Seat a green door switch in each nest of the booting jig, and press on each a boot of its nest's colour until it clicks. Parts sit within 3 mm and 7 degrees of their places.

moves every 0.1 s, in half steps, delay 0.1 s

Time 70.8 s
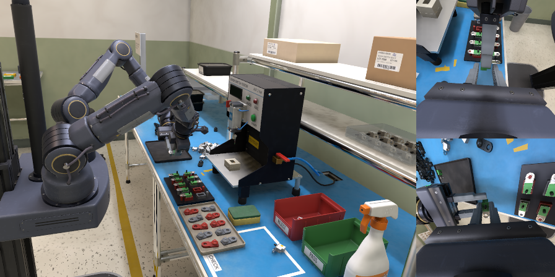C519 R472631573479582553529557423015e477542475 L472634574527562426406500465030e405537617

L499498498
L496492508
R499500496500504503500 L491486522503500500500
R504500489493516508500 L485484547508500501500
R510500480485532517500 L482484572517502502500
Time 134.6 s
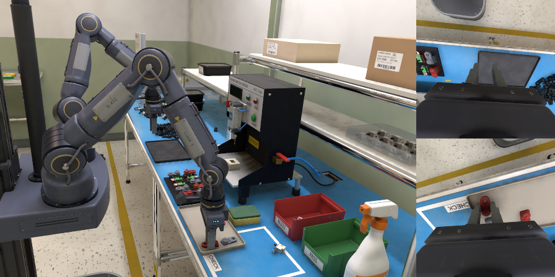C519 R509653453500600500481500598021e467528464 L444619601500600500465500594030e382512596

R500496500
R500486500
R498472501
R493454510
R487444525
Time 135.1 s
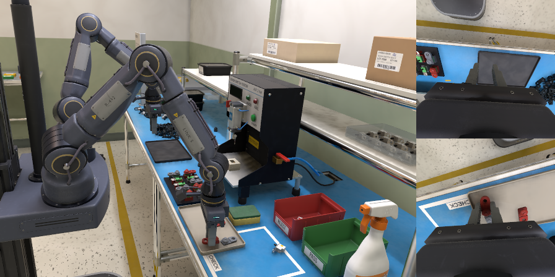C519 R508647454500600500481500598021e463525465 L444619601500600500465500594030e382512596

R477458555500496500500e463470533
R466476584500494500500e466478548
R459490601500494500500e470484556
R456496614500494500500
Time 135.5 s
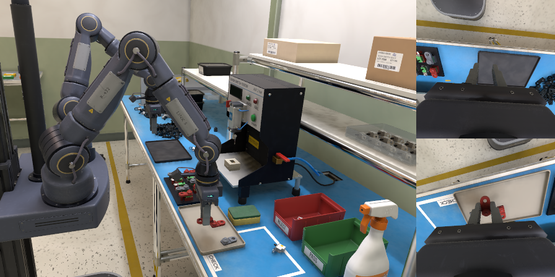C519 R503641468500600500478500598021e457520471 L444619601500600500465500594030e382512596

R452498619501492502500
R453500616501492502500
R452500619500492500500
R451498618500494500500
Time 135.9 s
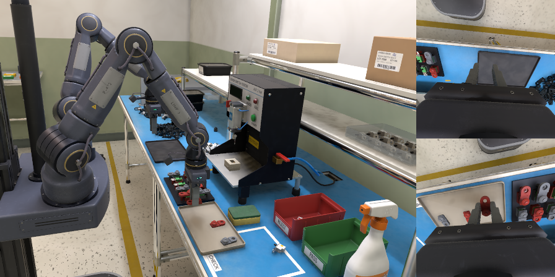C519 R493641498500600499472501596021e448518489 L444619601500600500465500594030e382512596

R454498615503494500500
R456498614503492500500e460512563
R457498608500492500500e460516563
R460500596500494500500e466516551
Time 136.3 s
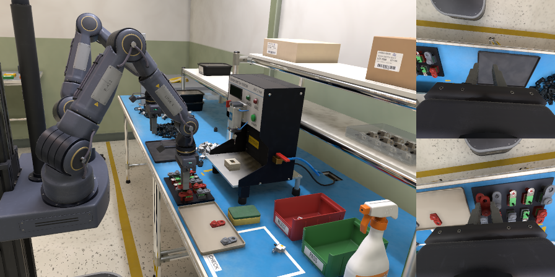C519 R484641520500600500468500595021e442520499 L444619601500600500465500594030e382512596

R472500566e478512534
R483498541503498500500
R492498516
hold
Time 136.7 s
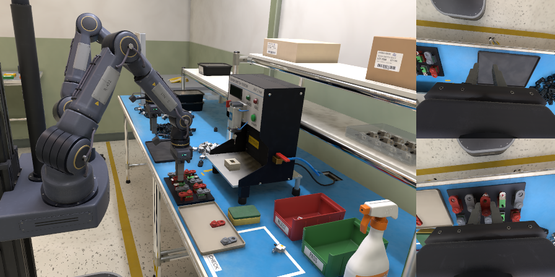C519 R479641534500600500465500594021e436522508 L444619601500600500465500594030e382512596

R500498497
hold
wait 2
R499506498
R499512498
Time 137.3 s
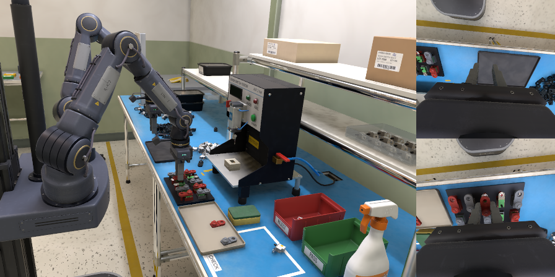C519 R479641534500600500465500594021e436522507 L444619601500600500465500594030e382512596

R499518498
R499522498
R499524498
R499520498
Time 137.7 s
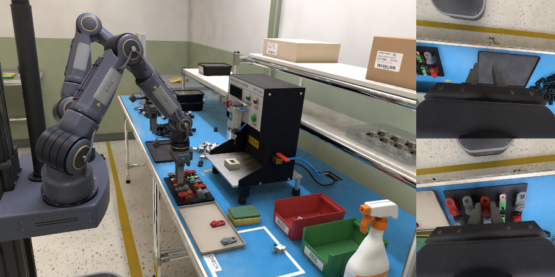C519 R479645534500600500465500594021e438524509 L444619601500600500465500594030e382512596

R499518496
R499522496
R499526496
hold
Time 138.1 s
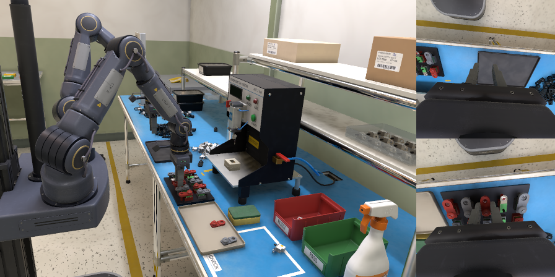C519 R479647534500600501465500594021e439525510 L444619601500600500465500594030e382512596

R498528497
hold
hold
R498514497
R498502497500500500510
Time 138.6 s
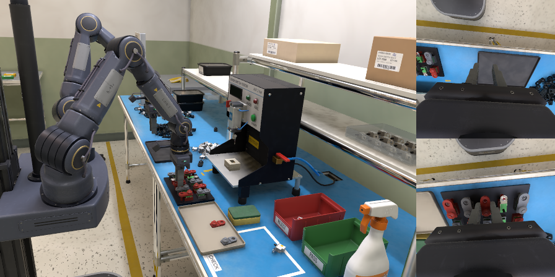C519 R479647534500600500465500594021e439526510 L444619601500600500465500594030e383512596

R498500497500500500507
hold
R499498498
hold
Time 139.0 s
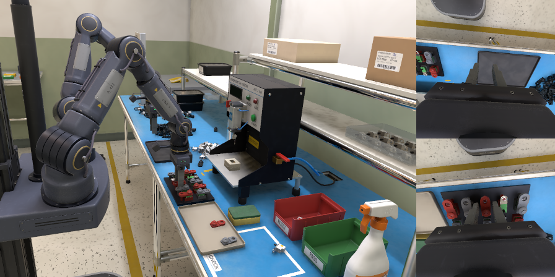C519 R479647534500600500465500594031e439525510 L444619601500600500465500594030e382512596

R500486497
R501476494
R506470485
R516474468500498500500
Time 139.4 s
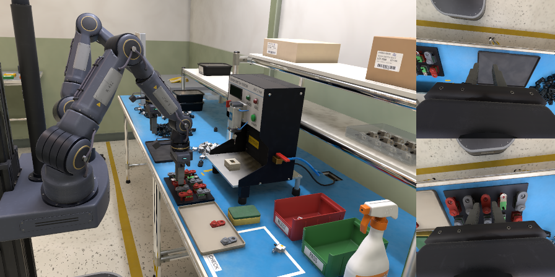C519 R480644533500600500465500594028e438524509 L444619601500600500465500594030e382512596

R534484442500496500500
R550494417500496500500
R558498401500496500500
R562500390500496500500e549498445
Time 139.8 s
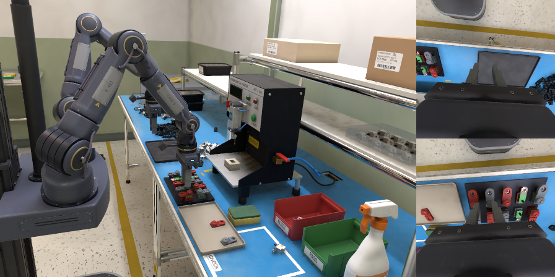C519 R488641519500600500463500593028e442521501 L444619601500600500465500594030e382512596

R562500393500494500500e547502446
R565500390500494500500e548506441
R565500390500496500500
R565500390499496498500
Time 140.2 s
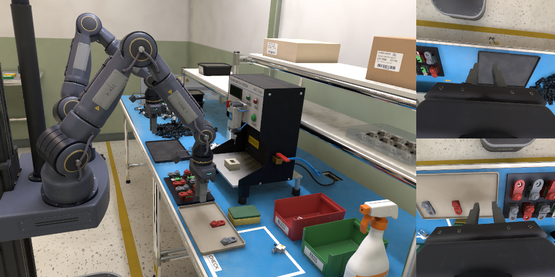C519 R502641495500600500459499591028e453521487 L444619601500600500465500594030e382512596

R562502393499494498500
R560510394
R560518397500496500500
R554524409500496500500
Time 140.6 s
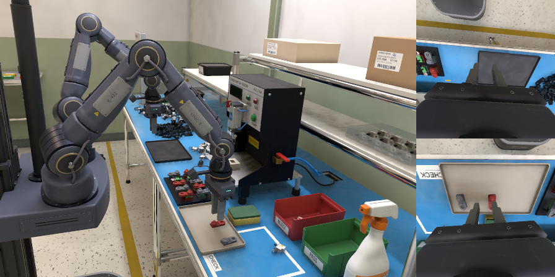C519 R516642471500600500456500590028e462524473 L444619601500600500465500594030e382512596

R537520437
R519512463499498498500
R508506481
hold
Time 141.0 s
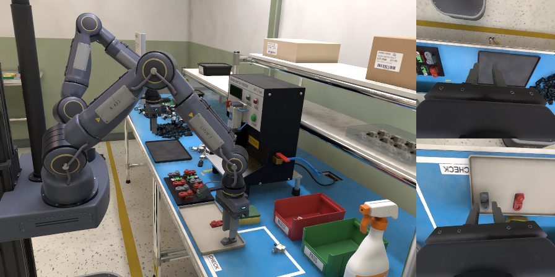C519 R523646458500600500454500589028e469530465 L444619601500600500465500594030e382512596

hold
hold
hold
R499504498
R499510498
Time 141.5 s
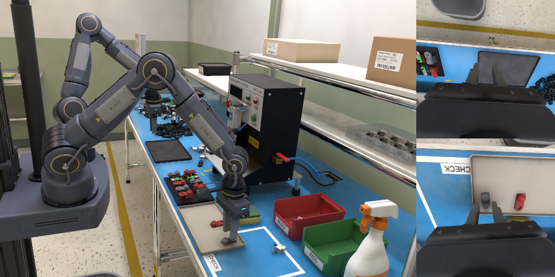C519 R523647458500600500454500589028e470531465 L444619601500600500465500594030e382512596

R498520501
R498526501
R500522500
R497514500500500500472
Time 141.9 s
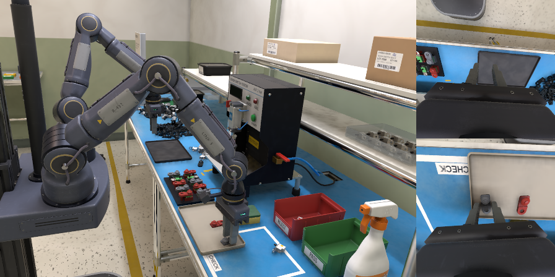C519 R523652458500600500454500589028e471533465 L444619601500600500465500594030e382512596

R497506500
hold
hold
hold
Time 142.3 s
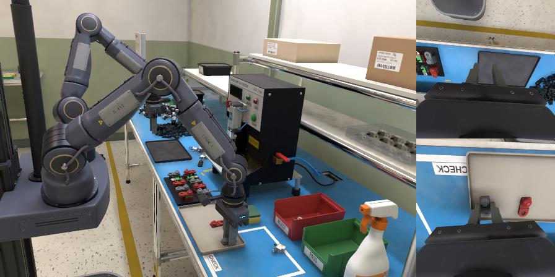C519 R523653458500600500454500589021e472534466 L444619601500600500465500594030e382512596

hold
R499496498
R499486498
R498472501e489486506
R494454512e478474511
R489444528e469468516
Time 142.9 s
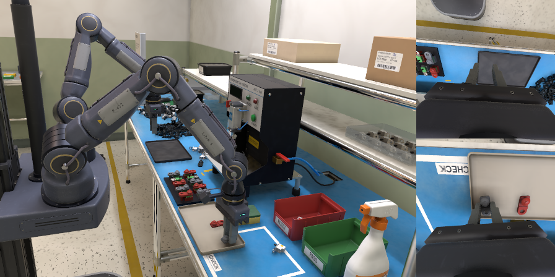C519 R523650458500600500454500589021e471533466 L444619601500600500465500594030e382512596

R478456557500502500500e467470530
R467476583500504500500e471478545
R460488603500504500500e471484557
R456496614501504502500e473492563
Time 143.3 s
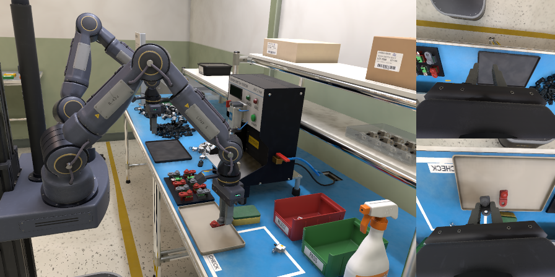C519 R519641470501600500456500590021e464526472 L444619601500600500465500594030e382512596

R455498620501504502500
R455500620500504500500
R455500620500504500500
R454500618500506500500
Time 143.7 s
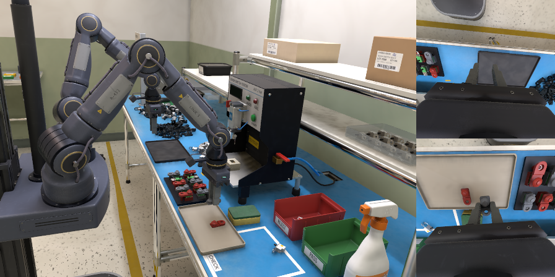C519 R510641496500600500458500591021e458524487 L444619601500600500465500594030e382512596

R454498618
R455498620503504500500
R455498620503504500500e461518567
R459498611500504500500e462522566
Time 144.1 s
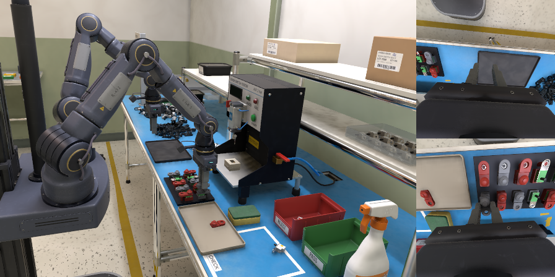C519 R501641523500600500462500592021e450526501 L444619601500600500465500594030e382512596

R462498602500504500500e467524555
R469500584
R477500555503502500500
R489498526
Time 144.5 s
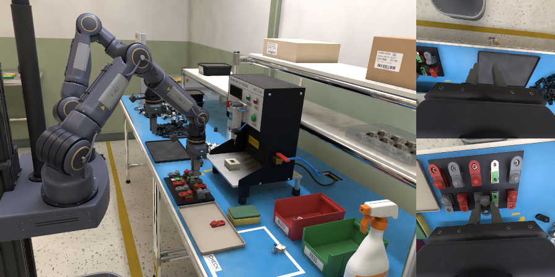C519 R492641548500600499464500593021e442532515 L444619601500600500465500594030e382512596

R496498508
R497498500500500500500
hold
hold
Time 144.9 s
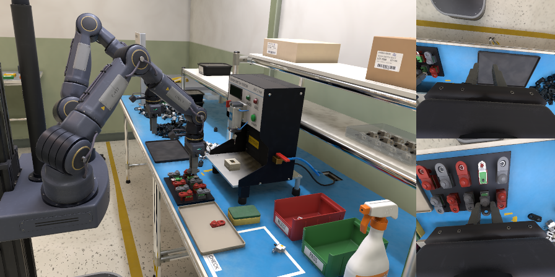C519 R492641550500600500465500594021e442532516 L444619601500600500465500594030e382512596

hold
hold
R500504497
R500512497
R499518498
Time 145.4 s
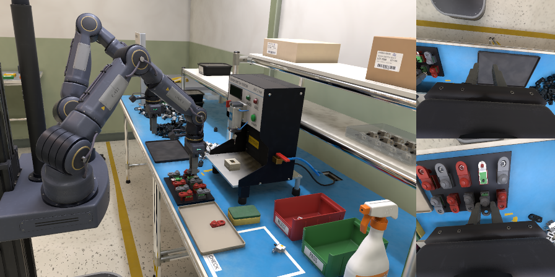C519 R492642550500600500465500594021e442532516 L444619601500600500465500594030e382512596

R498522497
R498522497
R499520498
R499518498
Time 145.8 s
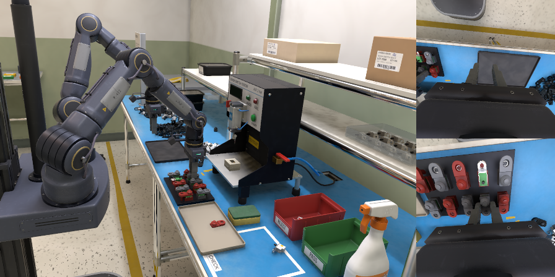C519 R491647550500600500465500594021e443535517 L444619601500600500465500594030e382512596

R500520497
R500524497
R500526497
hold
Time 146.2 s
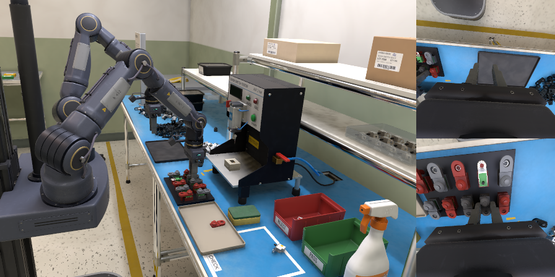C519 R491647550500600500465500594021e444535517 L444619601500600500465500594030e382512596

hold
R500512497
R500500497500500500510
R500498497500500500507
hold
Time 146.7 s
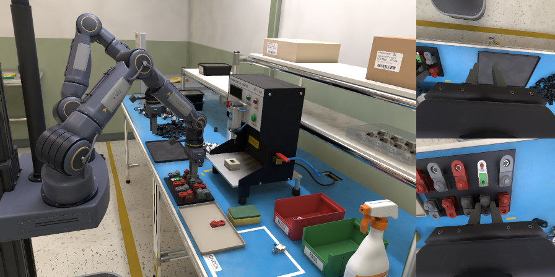C519 R492647550499600499465500594021e444535517 L444619601500600500465500594030e382513596

hold
R499496498
R499486498
R498476497502502499500
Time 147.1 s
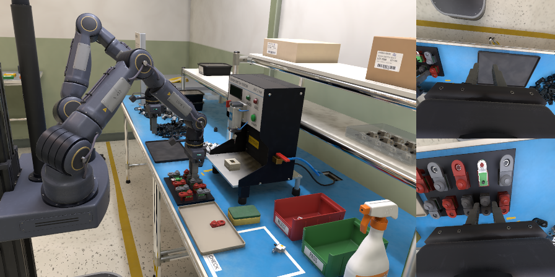C519 R492646550500600500465500594028e444535517 L444619601500600500465500594030e382512596

R502470489502512499500
R507472477500528500500
R514484456500552500500
R520494440500574500500
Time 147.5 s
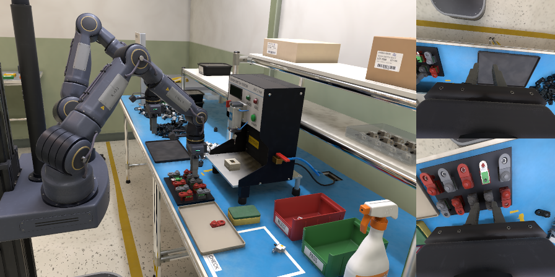C519 R493641546500600500480500598028e442532515 L444619601500600500465500594030e382512596

R523498427500588500500e497496500
R526498422500596500500e498500501
R527500419500600500500e503502500
R527500419500600500500
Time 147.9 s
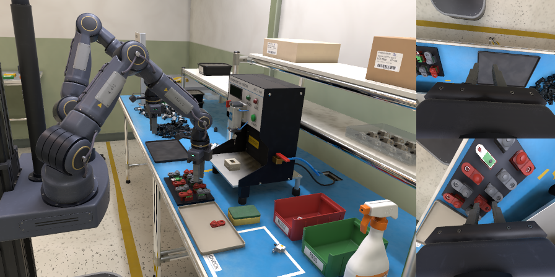C519 R498641530500600500547500588028e441530514 L444619601500600500465500594030e382512596

R527498419500600500500
R527500419500600500500
R526500422500598500500
R528500418500600500500
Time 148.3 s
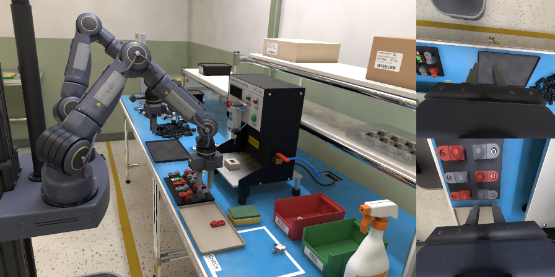C519 R505641510500600500598500521028e445532513 L444619601500600500465500594030e382512596

R527500419500598500500e522522506
R525500421500598500500
R526506422500598500500
R525514423500596500500
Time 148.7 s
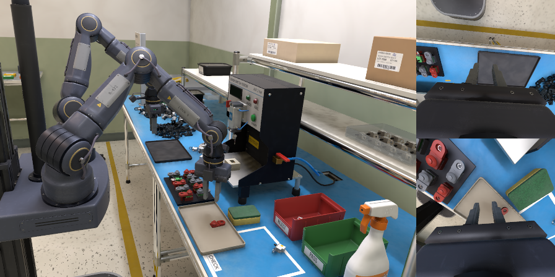C519 R510641495500600501590500456028e449535513 L444619601500600500465500594030e382512596

R524522429500588500500
R519524443500572500500
R513518460499548498500e525530503
R504508479499524498500
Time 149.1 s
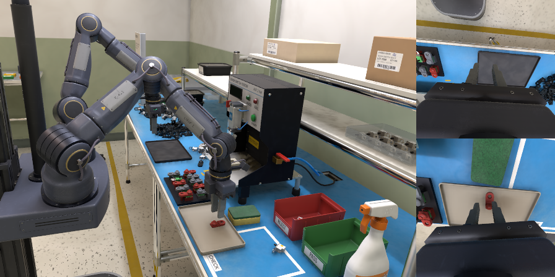C519 R515646480500600500545500411028e458543512 L444619601500600500465500594030e382512596

R501502492500510500500
hold
hold
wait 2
R499504498
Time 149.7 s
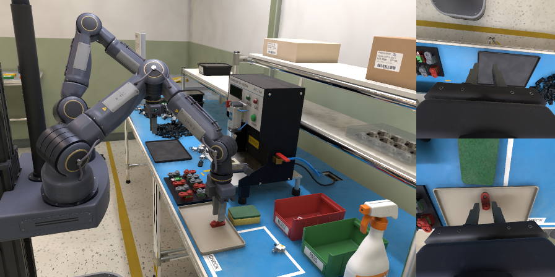C519 R515646480500600500541500409028e459544512 L444619601500600500465500594030e382512596

R499512498500498500500
R499520498
R499526498
R499522498
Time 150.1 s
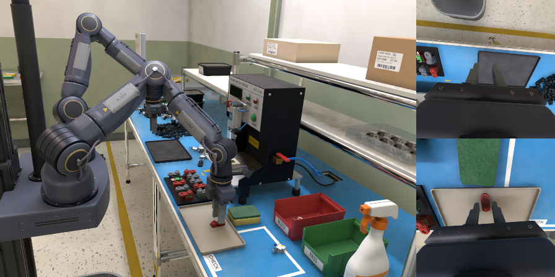C519 R515650479500600500542500409028e461546512 L444619601500600500465500594030e382512596

R499514498500500500472
R499506498
hold
hold
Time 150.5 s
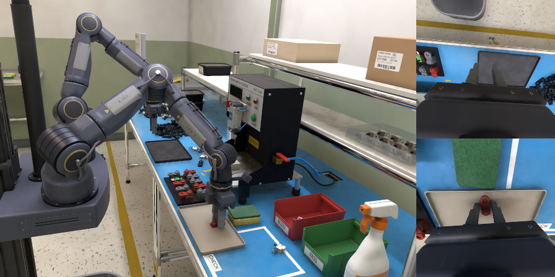C519 R515653479500600500542500409022e462547512 L444619601500600500465500594030e382512596

hold
R499486498
R498472501500498500500
R493456508500490500500
